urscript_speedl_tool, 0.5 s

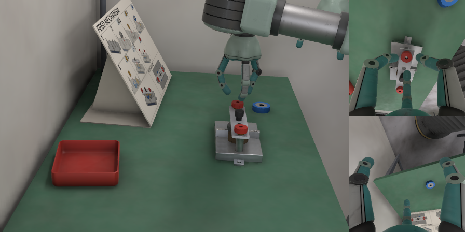R 459 432 1564, 0 100 0, -77 0 -63, 142, tips 0 -82 147, 71 41 147, -71 41 147. L 182 493 1337, 0 100 -1, 80 0 59, 43, tips 0 30 147, 25 -15 147, -25 -15 146. Base. Camera 605, 1 39 92, 100 -3 0

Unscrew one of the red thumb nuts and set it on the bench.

speedl(in_tool([0.000, 0.000, 0.000, 0.00, 0.00, 0.00]), a=5) # right
rq_move(0) # right
set_thumb([0.000, 0.000, 0.000]) # right
set_index([0.000, 0.000, 0.000]) # right
set_middle([0.000, 0.000, 0.000]) # right
speedl(in_tool([0.001, 0.000, 0.041, 0.00, 0.00, 0.00]), a=5) # left
rq_move(215) # left
set_thumb([0.000, -0.020, -0.002]) # left
set_index([-0.019, 0.012, -0.003]) # left
set_middle([0.019, 0.012, -0.003]) # left
set_base([0.000, 0.000, 0.000])
